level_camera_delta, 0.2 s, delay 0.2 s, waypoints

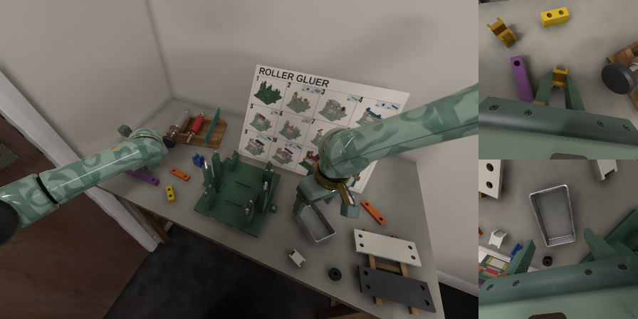R 193 473 255, 0 100 0, -93 0 -37, 86. L -311 512 446, -39 79 48, 78 0 63, 22. Base. Head 0 49. Camera 537, 0 75 66, 100 0 0

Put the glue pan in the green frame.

R500500500500502500500 L530448486495518498478 B500500500 E497500
